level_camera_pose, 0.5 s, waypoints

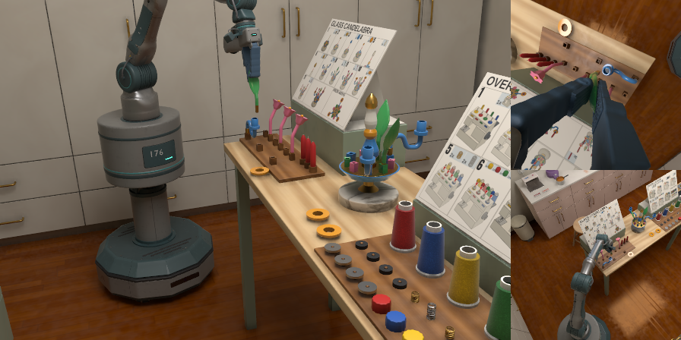R -23 331 1681, 10 96 -28, -38 29 88, 7. Base. Camera 1330, -2 36 93, 100 5 0
R494583670510596472462529588007 B500500500

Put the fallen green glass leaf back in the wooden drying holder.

R501591655526595483418531549000
